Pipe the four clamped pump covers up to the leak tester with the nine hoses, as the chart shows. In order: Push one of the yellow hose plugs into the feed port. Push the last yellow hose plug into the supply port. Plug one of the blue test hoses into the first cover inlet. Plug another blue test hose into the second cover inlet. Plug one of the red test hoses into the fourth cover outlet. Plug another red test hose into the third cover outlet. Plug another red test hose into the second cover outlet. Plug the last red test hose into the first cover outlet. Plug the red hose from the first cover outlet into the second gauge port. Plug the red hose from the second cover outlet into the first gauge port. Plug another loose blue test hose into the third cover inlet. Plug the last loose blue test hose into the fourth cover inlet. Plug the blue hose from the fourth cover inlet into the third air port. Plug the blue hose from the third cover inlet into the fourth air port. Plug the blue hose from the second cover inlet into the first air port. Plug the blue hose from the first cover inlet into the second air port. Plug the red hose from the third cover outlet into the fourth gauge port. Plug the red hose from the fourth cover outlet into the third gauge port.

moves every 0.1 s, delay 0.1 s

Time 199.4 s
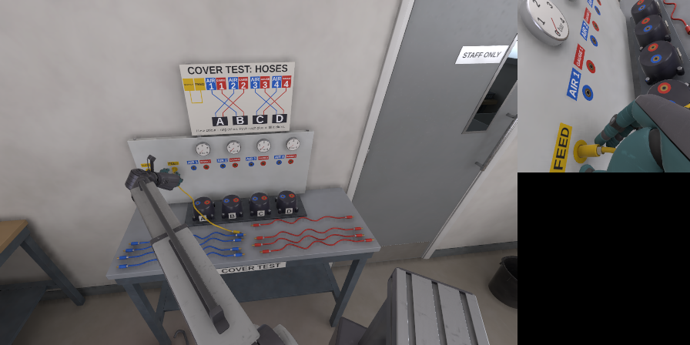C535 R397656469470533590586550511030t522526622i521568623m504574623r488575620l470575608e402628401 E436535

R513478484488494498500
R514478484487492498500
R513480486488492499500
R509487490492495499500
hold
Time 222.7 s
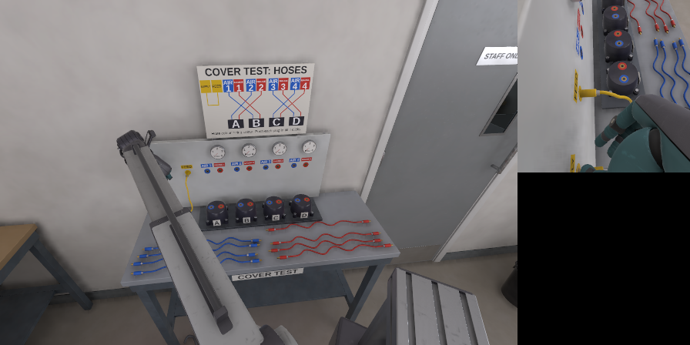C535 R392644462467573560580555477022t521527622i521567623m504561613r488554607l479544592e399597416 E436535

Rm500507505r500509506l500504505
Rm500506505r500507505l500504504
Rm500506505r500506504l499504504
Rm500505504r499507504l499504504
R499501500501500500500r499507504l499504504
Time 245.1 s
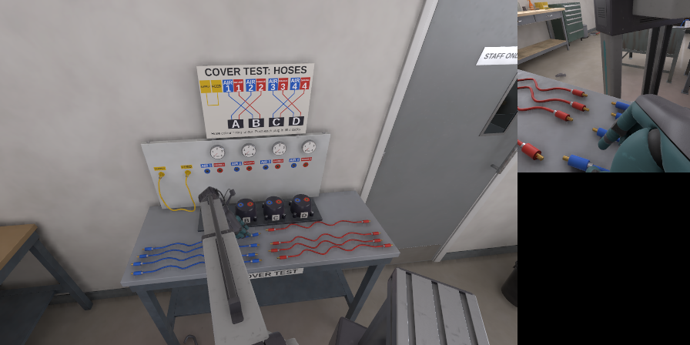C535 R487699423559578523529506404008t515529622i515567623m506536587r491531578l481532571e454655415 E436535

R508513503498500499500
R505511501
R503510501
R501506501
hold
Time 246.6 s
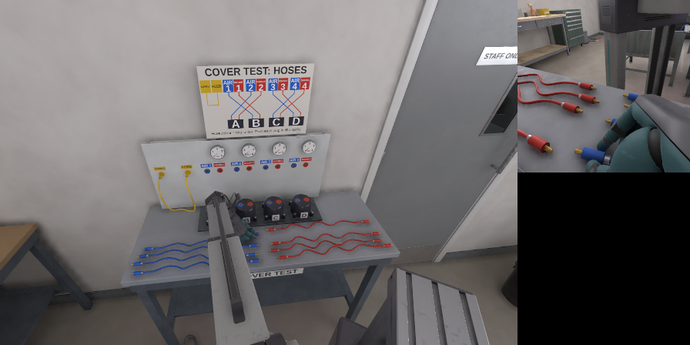C535 R492706425561577520528503404000t517535622i516564622m506536587r491531578l481532571e457662418 E436535

Rt498505500
Rt497505499
Rt497505499
Rt497502499i499504500
Rt499512495i501488498m500499498r500500498l501500498
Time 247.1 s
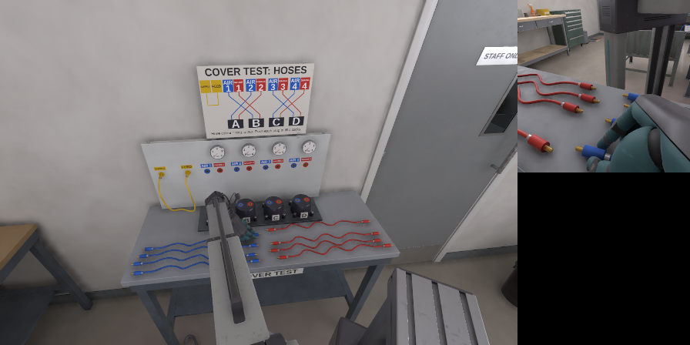C535 R491706425561577520528503404000t518538623i516565623m506536587r491531578l481532571e457662418 E436535

Rt501524488i504476493m500498496r500499496l502499496
R500503500500500500500t503531482i506466487m500498496
Rm500498496r500499496l502499496
Rt502531482i504466485m500498496r500499496l502499496
R499502501i505467486m500498496r500499496
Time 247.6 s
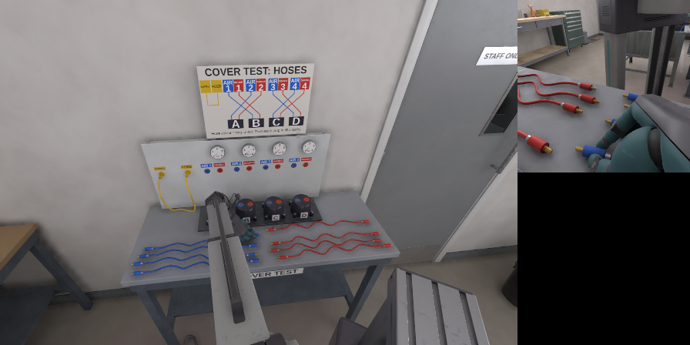C535 R492706425561577520528503404000t518541621i516562622m506534583r491530574l483531566e457662418 E436535

Ri506467486m501498496r500499496l501499496
Rm501499496r500499496l501499496
Rm501499496r500499496
Rm500499496r500499496l501500498
Rm500499496r500500496l501500505
Rr500500497
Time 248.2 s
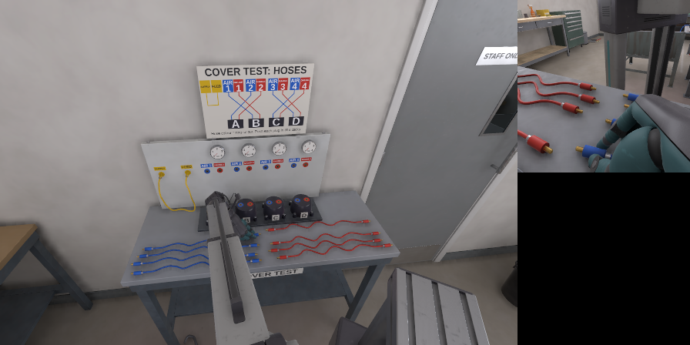C535 R492706425561577520528502404000t518541621i516562622m507533578r492528569l484530560e457662418 E436535

hold
Rl501500505
hold
Rl502500505
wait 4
R498501500t501517492i503483495r500500498l500500502
R497499500t499500500i500501500m500500501r500500501l500500499
R496495500t500499500m500500501r500500501
R494491499501499501500i499500500m500500499r500500501l500500499
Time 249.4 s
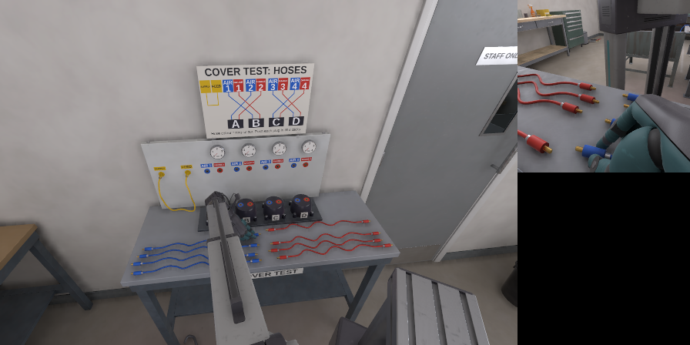C535 R491706425561577520528503404000t518541621i517564623m507533577r493529569l482528566e457662418 E436535

R488483498502499502500t500499500m500500499
R483477496502498503500i499500500r500500499
R483478496502498503500t500496499i500503500
R486482497502498503500t500495499m500500502r500500501l501501501
R491490499t499493500i500502500m500501503r499501503l501503503
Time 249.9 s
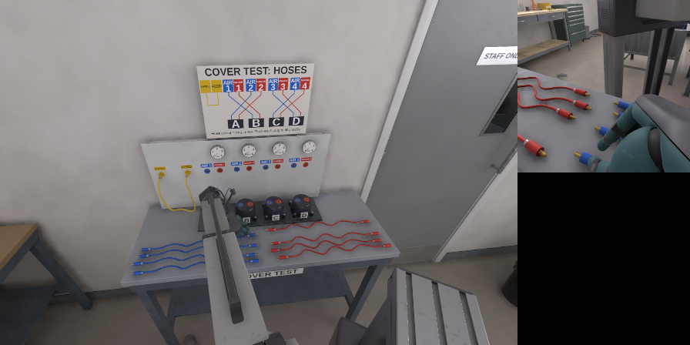C535 R485697424557578524531507405000t517538622i515565623m507533577r493529570l482527565e453653414 E436535

Rt498495501i499499500m500502505r499502505l500503504
R499500500t498496501i500498500m500503505r499502505l500502503
Ri500498500m500502505r499501503
Rm500502505r499501503l501501501
Rr500501503l501501501
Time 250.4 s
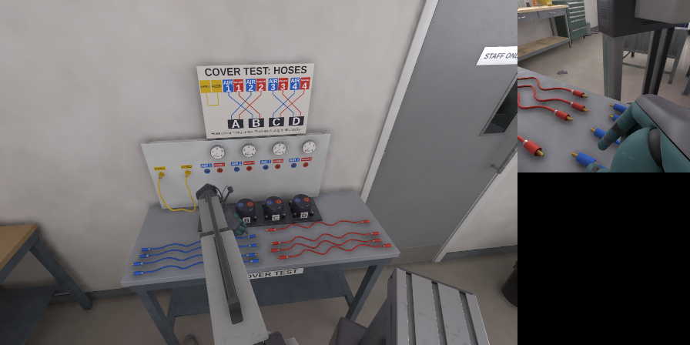C535 R483695423556579525531508405005t516531622i515566623m507535583r492531575l482530568e451650413 E436535

R502505500500501499500
R507514500498502498500m500500501r500500501l501501501
R511520500497502497500l500501501
R511522500498502498500
R508519500499502499500l500501501
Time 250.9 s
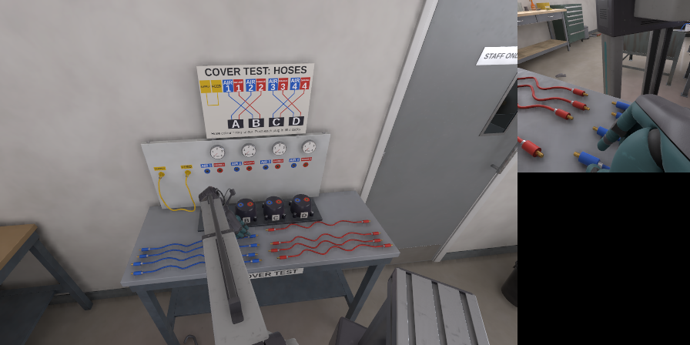C535 R486700423558578522530505405005t515531622i516565623m507536586r491531578l482531570e453655415 E436535

R506515500499501499500
R503510500
R501505500
hold
R500503501t498500500
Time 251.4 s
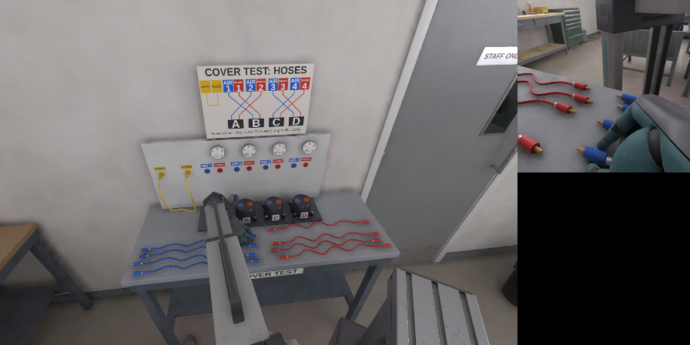C535 R489706423560577520528503404005t516531622i516564623m507536586r491531578l482532570e456662416 E436535

hold
R500502501t498503500i500497499
R500501501500500499500t498504500i500495499
R500501501500500498500t498505500i500497499
Rt498504500i499502500
R499502500t498504500
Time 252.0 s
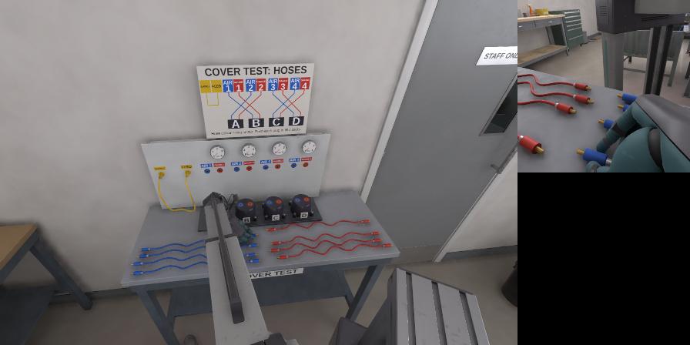C535 R489706423561576520528503404000t517533622i516561622m507536586r491531578l482532570e455662416 E436535

Rt498504500i499504501
R499503500t498505500
Rt498505500
Rt498501499i500499500
Rt498506497i500497499
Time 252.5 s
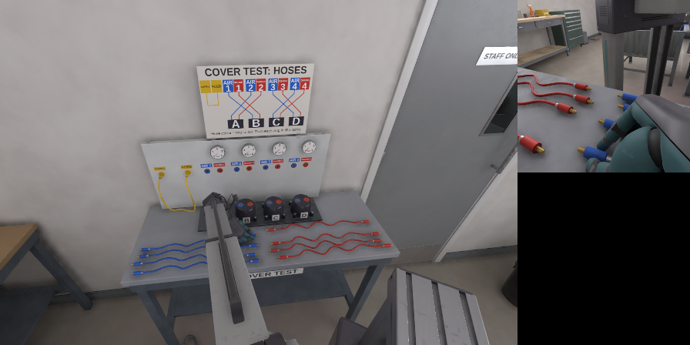C535 R489706424561576520528503404000t518537623i516563622m507536586r491531578l482532570e455662417 E436535

Rt499518492i502484496m500499497r500499496l501500498
Rt502530485i505472490m500498496l501499496
Rt503531483i506468487m500498496r500499496l502499496
Rt503532483i506467486m500498496r500499496l502499496
Rm500498496r500499496l502500496
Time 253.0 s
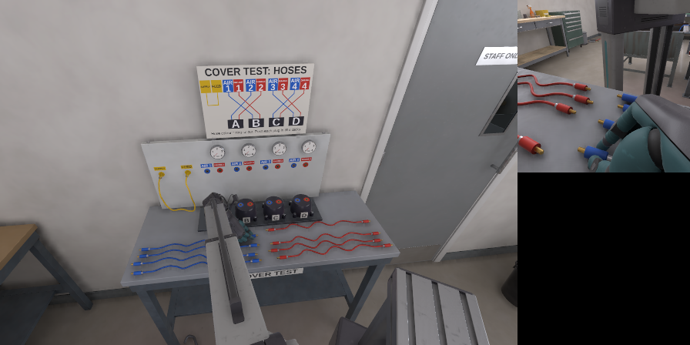C535 R489706423561576520528503404000t517540621i516561622m507535583r491530575l483531566e455662417 E436535

Rl502498501
Rl502499502
hold
Rl501500504
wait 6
R499501500t501517493i503483495r500500499l500500501
R498499500500500501500t499500500i499500500m500500501r500499500l500500499
R497496500t500499500i500501500m500500501r500500499l501500500
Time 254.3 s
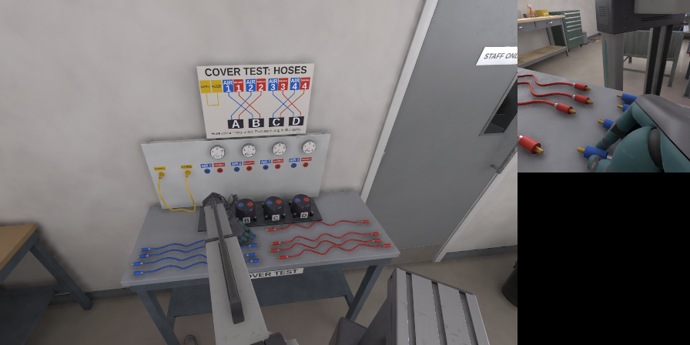C535 R489706423561576520528503404000t518540622i517561622m507533580r492530574l484529566e455662417 E436535

R494491499501499501500i499501500m500500499r500500499l501500500
R488483497502498502500t500500499m500500499r500501500
R484477496503498503500t500500499i500501500
R483477496503498503500t500496499i499504500m500500501
R485481497502498503500t499489500i499508501m500501504r500500501l499502503
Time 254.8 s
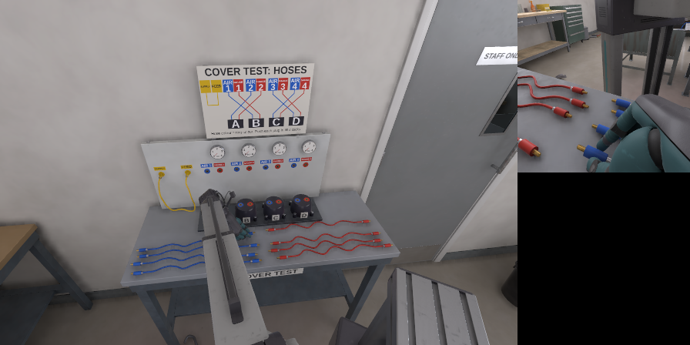C535 R485700422558578523530506405000t518537622i516563622m507533580r492530575l483528566e452655413 E436535

R491490498501499502500t498489500m500502505r499501502l499502502
Ri499503500m500502505r499501502
Ri500499500m500502503r499501502l500501501
Rr500500501l500501501
R500501500i500499500m500501501l500501502
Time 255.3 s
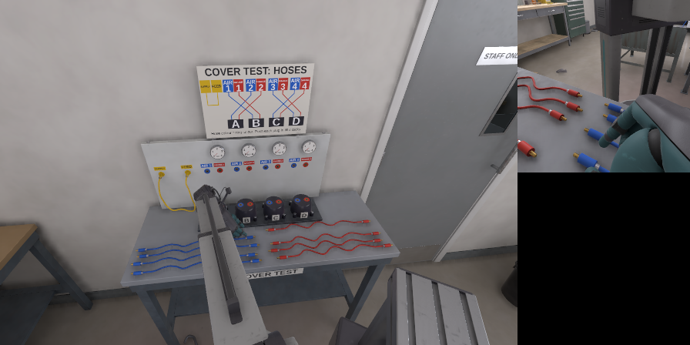C535 R481695422555579526531509405011t516526621i515570623m507535585r491531577l482530568e450650411 E436535

R504509500498499498500t499500501
R510518500497498497500l500501502
R511521500497497497500
R510519500497498497500l500501501
R507516501
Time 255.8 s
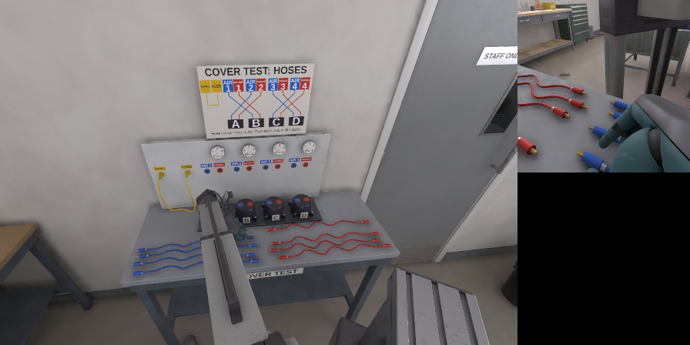C535 R485701422557578525534505406012t515526622i515569623m507536586r491531578l482531570e452656411 E436535

R505514501
R502508500
hold
hold
hold
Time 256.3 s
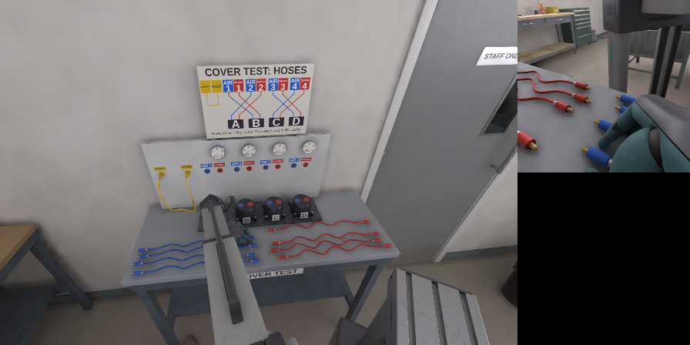C535 R487706422558578524535503406012t516526622i516568623m507536586r491531578l482532570e453661412 E436535

R499501501t499504499i500496499
R499501501500500499500t499506499i500494499
Ri500495499
R499501500t499504500i500499500
Rt499503500
R499502500t499503500
Rt499504500
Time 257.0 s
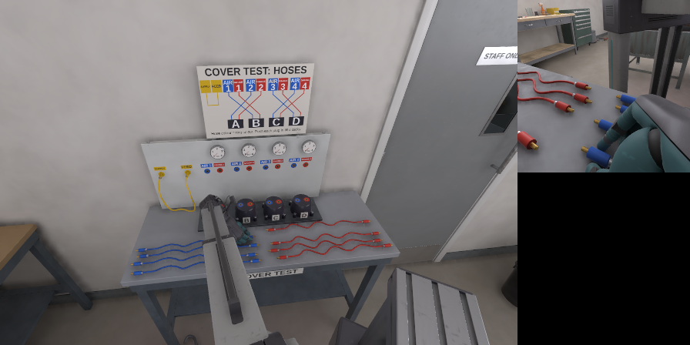C535 R487706422559577524535503406004t516531622i516564622m507536586r491531578l482532570e453662412 E436535

Ri500499500
Rt498504500
Rt498504500
Rt498504500i500497500
Rt498505500i501495499
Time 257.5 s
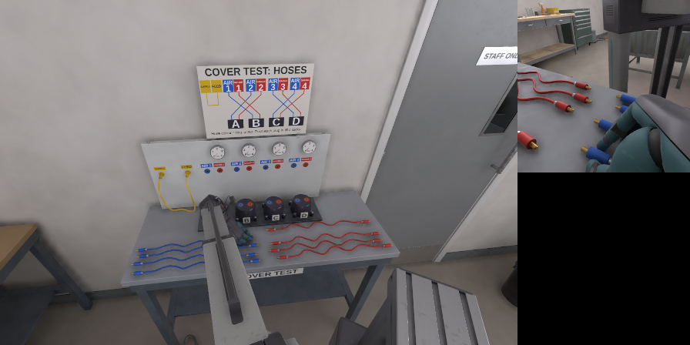C535 R487706422559577524535503406000t517535622i516563622m507536586r491531578l482532570e453662412 E436535

R500502500500500500500
Rt498507497i501494499
Rt500519491i503481494m500499497r500499496l501500498
Rt502530484i505469488m500498496l502499496
Rt502531482i506467485m500498496r500499496
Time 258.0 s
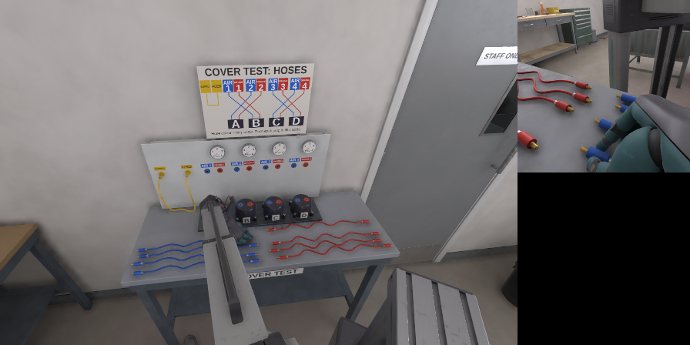C535 R487706422559577525535503406000t518538622i517561622m507536585r491531577l482532569e453662412 E436535

Rt502531483i506467485m500498496r500499496l502500496
Rt502532482i506467485m500498496r500499496l502500496
Rm500499496r500499496
Rm500499496r500499496l501499496
Rm500499496r500499496l500499496
Rm500499496r500499496
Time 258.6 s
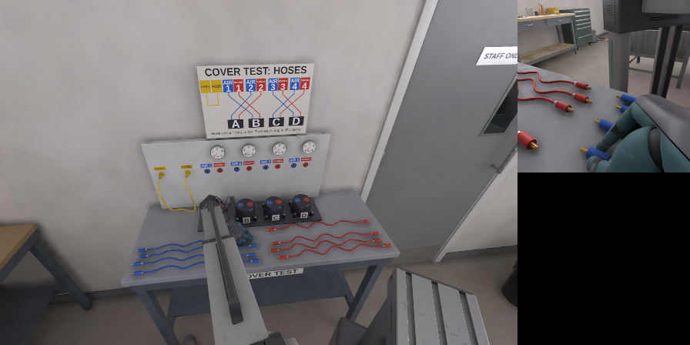C535 R487706422559577524535503406000t518539622i516560622m507533579r492529572l484531562e453662412 E436535

Rm500499496r500500496l501500504
hold
Rr500500498
Rl501500505
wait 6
R499491500501500500500
R498480500502500500500
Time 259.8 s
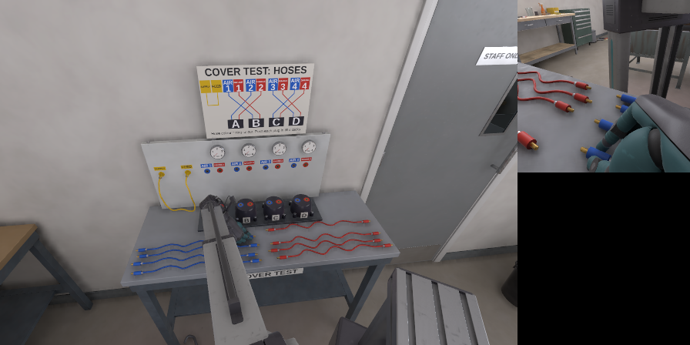C535 R487706422559577524535503406000t518539622i516560622m507532573r492529570l483529563e453662412 E436535

R496471500504501502500
R494469501507502506500
R490472502511502511500
R486477503514503516500
R484479503516504519500
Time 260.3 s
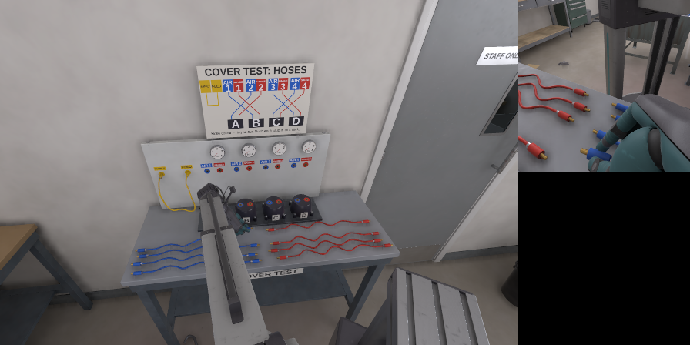C535 R484692423551579533531519407000t516539622i516560622m507532573r492529570l483529563e454647409 E436535

R483480503517505520500
R483480503516505521500
R483480504516506521500
R483480504515507521500
R482481504515508521500
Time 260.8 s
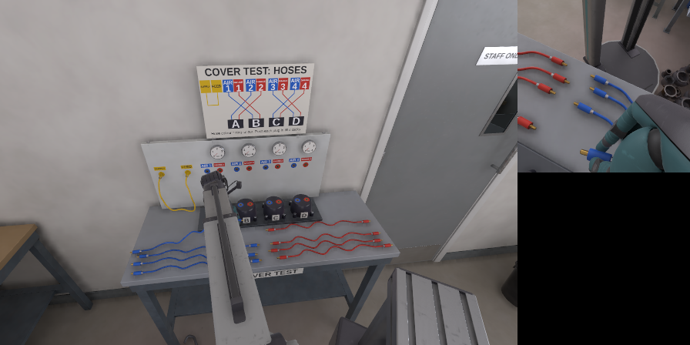C535 R475681425525581553508553416000t515539622i516560622m507532573r492529570l483529563e462627399 E436535

R482481504514508521500
R482481505513509522500
R481482506512510522500
R480485507511510522500
R480490511510511522500
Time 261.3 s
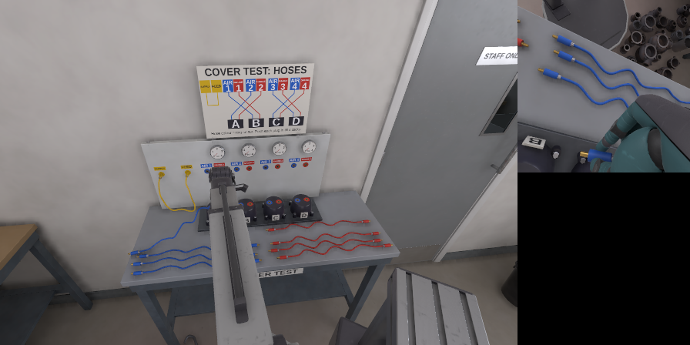C535 R466672428508573568474567431000t514539621i516560622m507532573r492529570l483529563e470617390 E436535

R479494515508511522500
R479496518506511521500
R479497519505511521500
R478497518504512522500
R478498518503512522500
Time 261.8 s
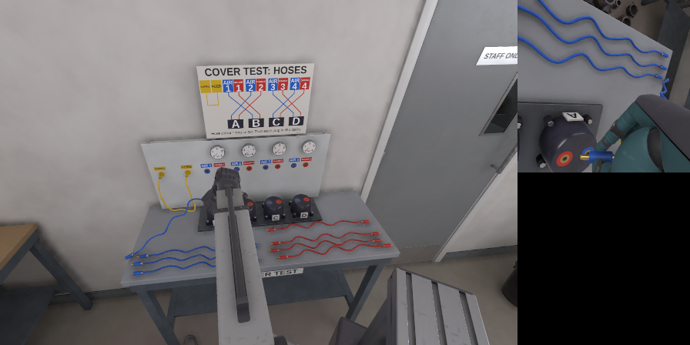C535 R455667436497564577437558449000t512539621i517560622m507532573r492529570l483529563e475618389 E436535

R478498518502512522500
R479498518501512521500
R482501516500512519500
R486504513499511517500
R491508510498509514500
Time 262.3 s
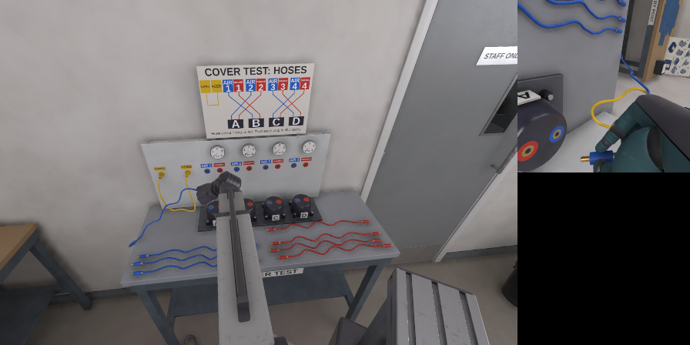C535 R444666446492560580409528470000t510540621i517559622m506532573r492529570l483529563e476624392 E436535

R495512508497508512500
R497513507497508511500
R498514506497509511500
R498512505497508509500
R499510504497506507500
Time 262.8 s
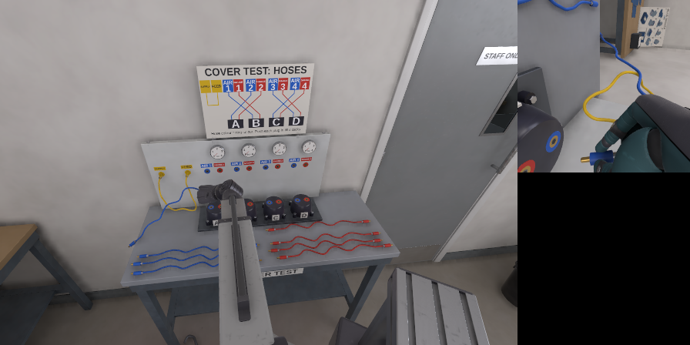C535 R442672450491562578401506484000t509540621i517559622m506532573r492529570l483529563e477633393 E436535

R499505502498503504500
R499502501500501502500
hold
R499500500500500500500
hold
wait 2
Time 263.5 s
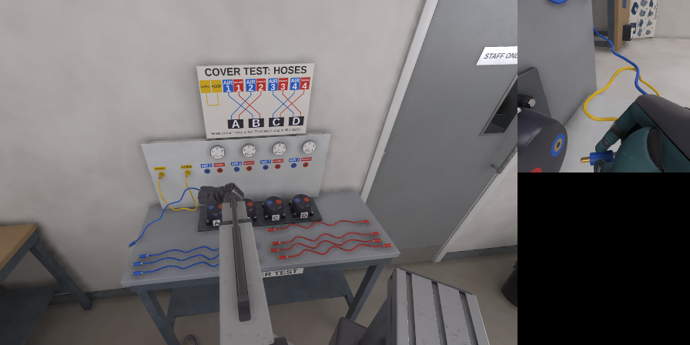C535 R442674451491563577401500489000t509540621i517559622m506532573r492529570l483529563e477636393 E436535

hold
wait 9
R499501500499500502500
R500502500498500504500
R500502500497500505500
R500502499497500506500
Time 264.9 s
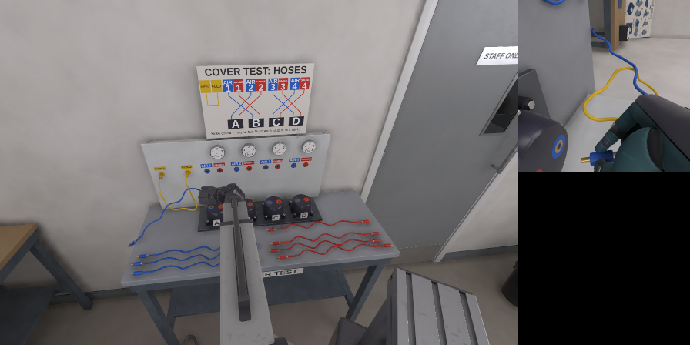C535 R442675451489564576401496489000t509540621i517559622m506532573r492529570l483529563e478637394 E436535

R500502499498500506500
R500501500498500506500
R500501500497500505500
R500502500497500505500
R500503500498500505500
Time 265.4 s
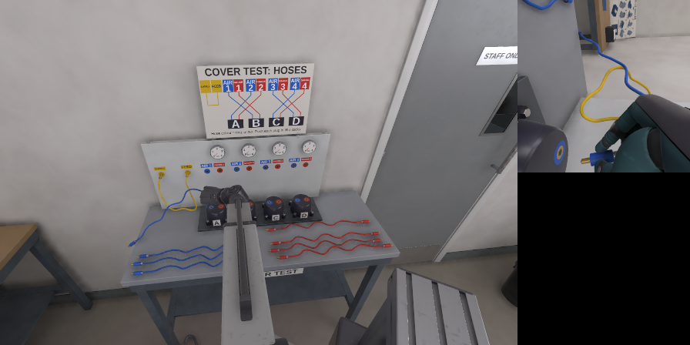C535 R442675450483566573402486489000t509540621i517559622m506532573r492529570l483529563e481639395 E436535

R500502500498500506500
R499502499498500506500
R500502499497500505500
R500502500497500505500
R500502500498500506500
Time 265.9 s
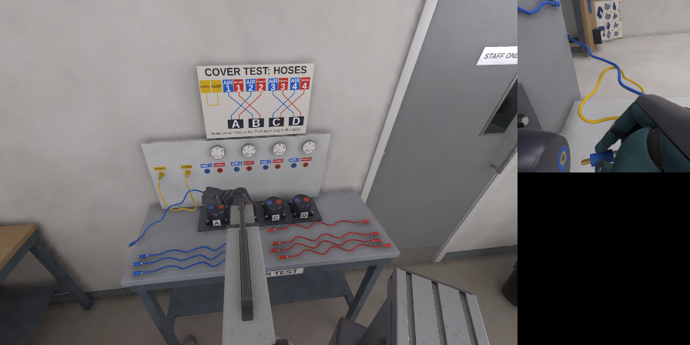C535 R442677450476567570403476490000t508540621i517559622m506532573r492529570l483529563e484643396 E436535

R500502500498500506500
R500502500498500506500
R500502500498500505500
R500502500498500504500
R499502500499500503500i504481489l500500504
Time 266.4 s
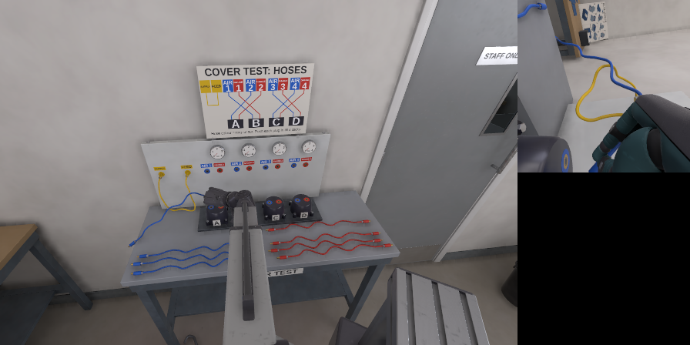C535 R443678450469567568407465491000t509547617i519545618m506533572r492529570l483529563e487646397 E436535

Ri503484491
Rl501500504
Rl502500504
hold
Rl502500504
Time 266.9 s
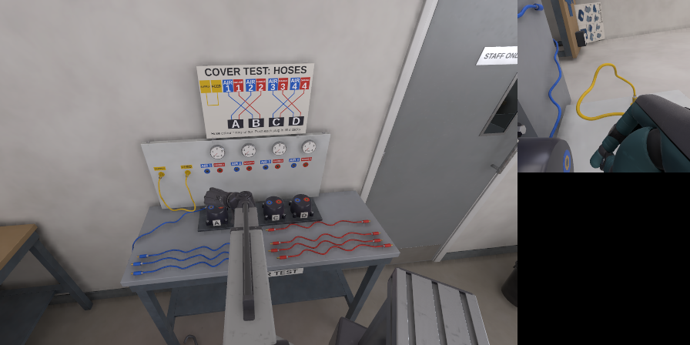C535 R443678450467566567407463491000t511552615i520538614m506533571r492529568l482528568e487647397 E436535

hold
hold
hold
hold
hold
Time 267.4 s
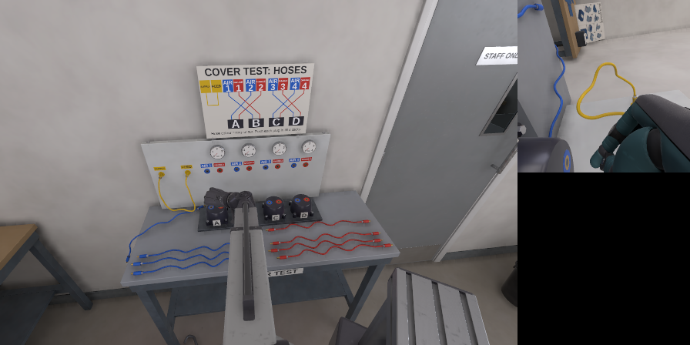C535 R443678450467566567407463491000t511552615i520538614m506533571r492529567l482528571e487647397 E436535

hold
hold
hold
hold
hold
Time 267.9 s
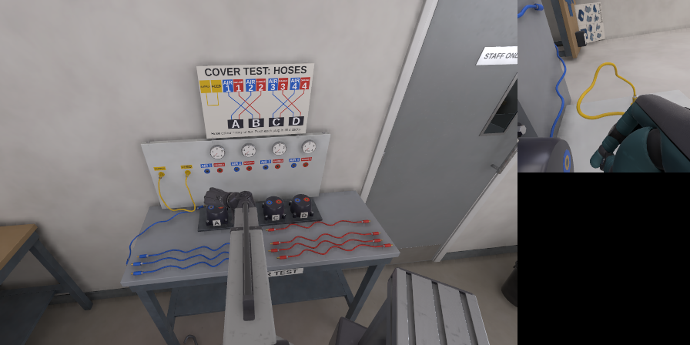C535 R443678450467566567407463491000t511552615i520538614m506533571r492529567l482528571e487647397 E436535

hold
hold
hold
hold
hold
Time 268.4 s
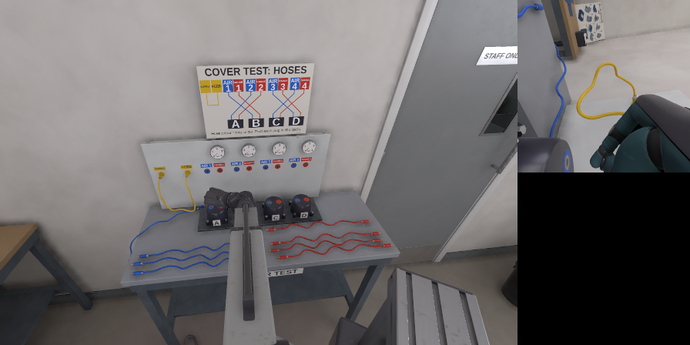C535 R443678450467566567407463491000t511552615i520538614m506533571r492529567l482528571e487647397 E436535

hold
hold
hold
hold
hold
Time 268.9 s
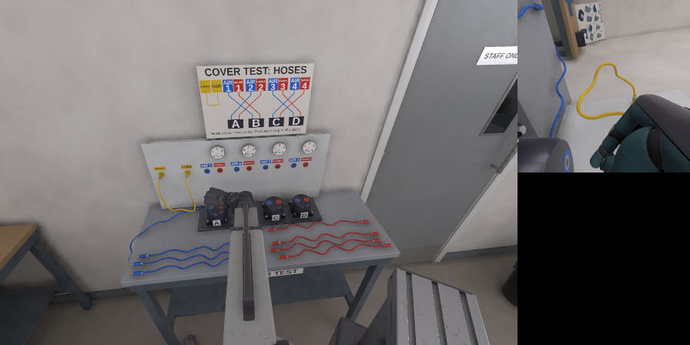C535 R443678450467566567407463491000t511552615i520538614m506533571r492529567l482528571e487647397 E436535

hold
hold
hold
hold
hold
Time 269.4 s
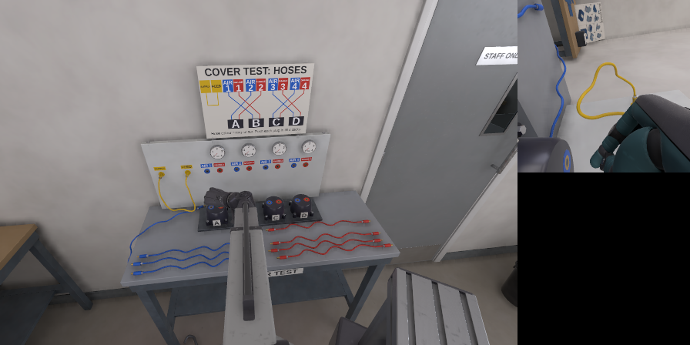C535 R443678450467566567407463491000t511552615i520538614m506533571r492529567l482528571e487647397 E436535

hold
hold
hold
hold
hold
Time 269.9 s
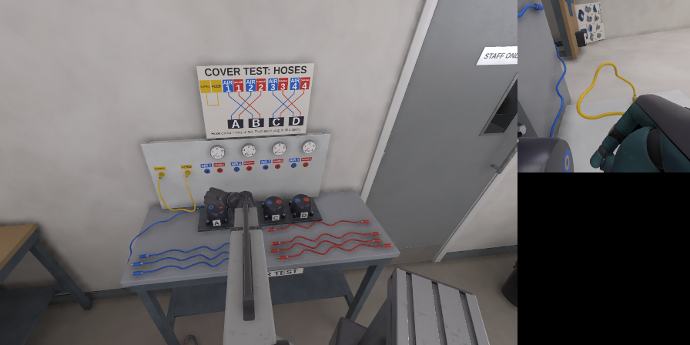C535 R443678450467566567407463491000t511552615i520538614m506533571r492529567l482528571e487647397 E436535

hold
hold
hold
hold
hold
